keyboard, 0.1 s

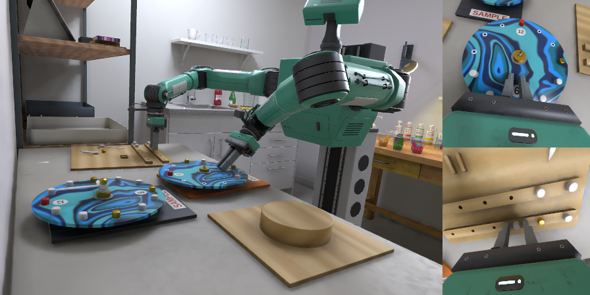R -253 256 1219, 0 100 -1, -43 1 90, 30. L 23 240 921, -59 72 -35, -51 0 86, 13. Base. Camera 292, 2 19 98, 100 -8 0

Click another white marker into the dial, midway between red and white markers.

R> x30
